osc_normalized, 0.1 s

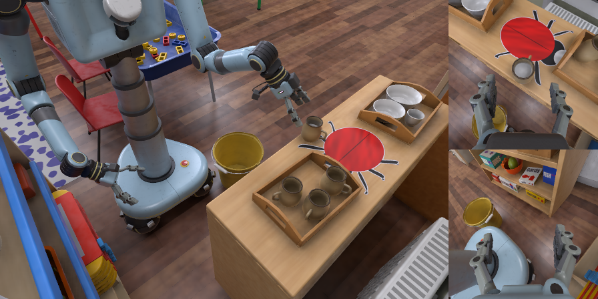R 289 -162 570, 42 63 -66, 70 -68 -20, 104. L 556 340 816, 51 36 -78, 57 -82 -1, 94. Camera 936 -272 1416, -52 41 -75, 63 78 -1

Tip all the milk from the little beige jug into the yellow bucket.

[0.000, 0.000, 0.000, 0.000, 0.000, 0.000, -1.00, 0.000, 0.000, 0.000, 0.000, 0.000, 0.000, -0.81]
